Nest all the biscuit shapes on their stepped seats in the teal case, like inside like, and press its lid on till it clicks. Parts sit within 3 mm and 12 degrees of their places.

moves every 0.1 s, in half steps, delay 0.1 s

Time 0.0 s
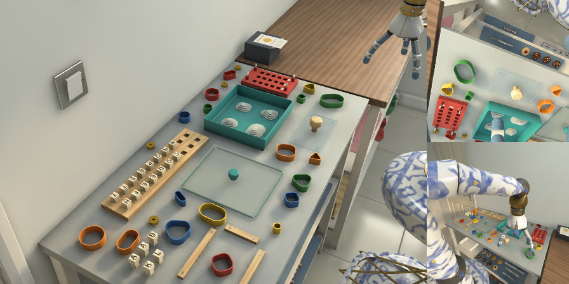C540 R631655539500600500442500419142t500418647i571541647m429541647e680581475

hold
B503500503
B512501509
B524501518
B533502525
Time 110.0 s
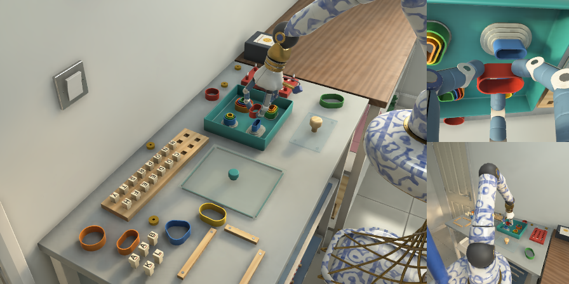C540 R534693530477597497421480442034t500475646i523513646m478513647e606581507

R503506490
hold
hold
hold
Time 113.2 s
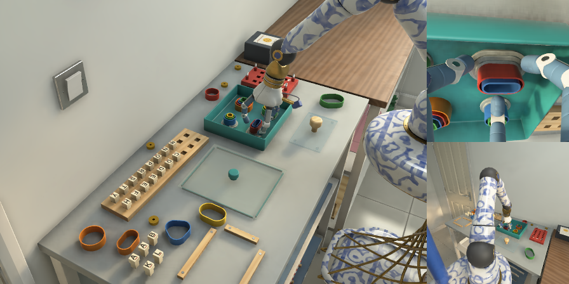C540 R535703526480598497422483440057t500463646i531518646m468518647e601585506

R476458533502508500500
R456472560502514500500
R437486585504522499500e457540514
R428494598504528501500e444556518
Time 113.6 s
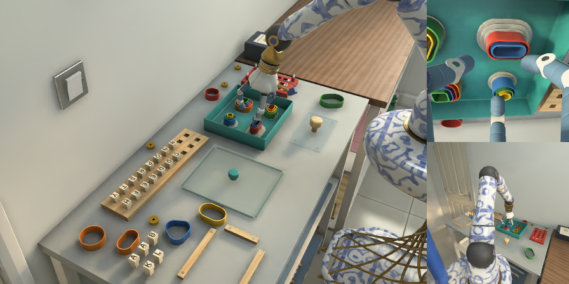C540 R530694533480598500418483445057t500463646i531518646m468518647e601584507

R425498601506532503500
R425500603506534503500
R425502603506534503500
R428510596506530503500
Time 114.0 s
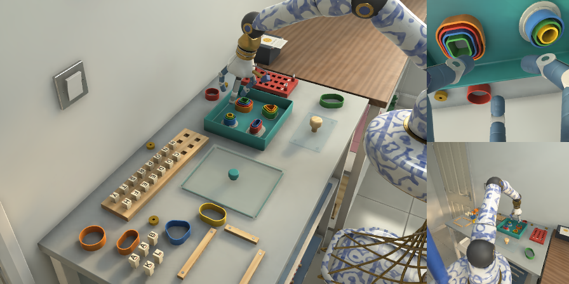C540 R513694555481598508408485464057t500463646i531518646m468518647e588599513

R435520587504524503500
R452530565503516504500
R474534536502508502500
R489524511502504502500
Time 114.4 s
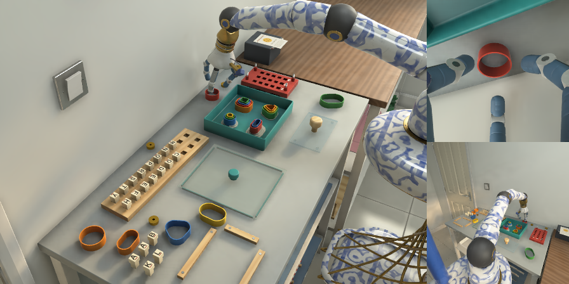C540 R500697574483598514403485481057t500463646i531518646m468518647e580620525

R496510503
hold
R500500500
hold
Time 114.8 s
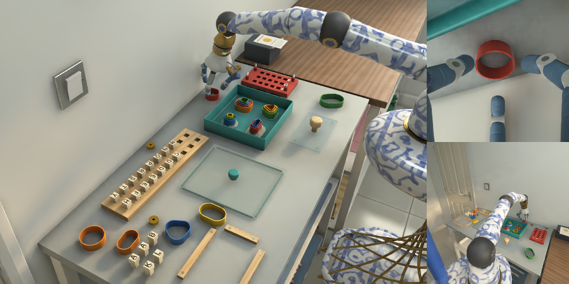C540 R499701576483597515403485483057t500463646i531518646m468518647e579624526

R500504502502504500500
R499514504501512496500
R497524504501512494500
R499534504501508496500
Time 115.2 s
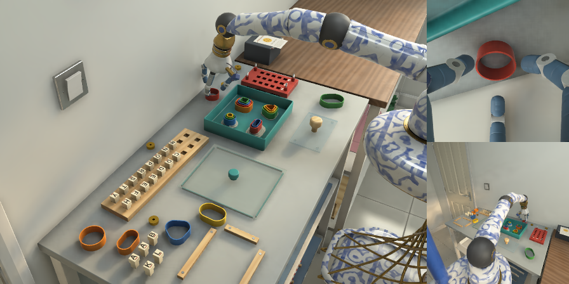C540 R499702576484597516402486487057t500463646i531518646m468518647e578627527

R500530502
R500520500
R500512500
hold
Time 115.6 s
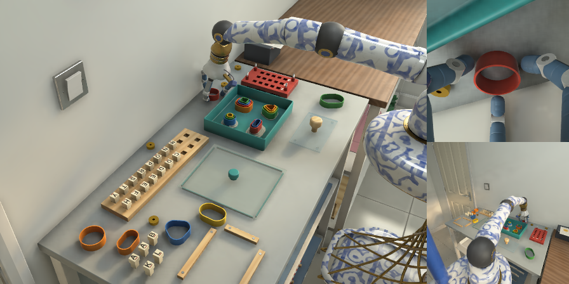C540 R498708577487598517401488490057t500463646i531518646m468518647e577632528

hold
hold
Rt500504501i496498501m505497500
R500502500500500500500
Rt500504500i496497500m505497500
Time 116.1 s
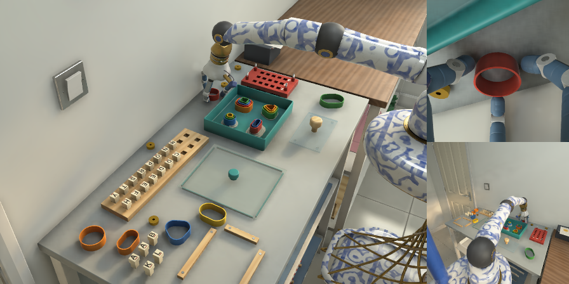C540 R498708577487598518401488490055t500464646i531518646m469518647e577633528

Rt500506500i495497500m505497500
Rt500503500i499499500m501500500
Rt500504499i495497498m505497498
Rt500507497i491494496m509495496
Rt500508497i489493496m511493496
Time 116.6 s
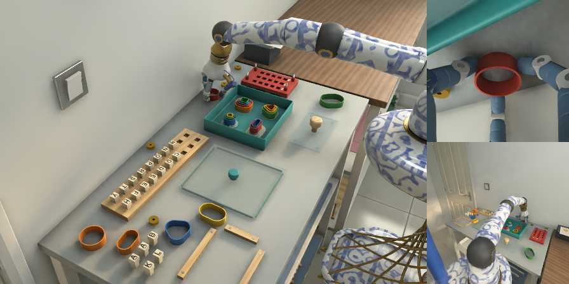C540 R498708577487598518401489490048t500468647i528517647m473516647e577633528

R500490498500504500500
R499464496500510500500m510495497
R505440479500524500500
R516430450500546500500
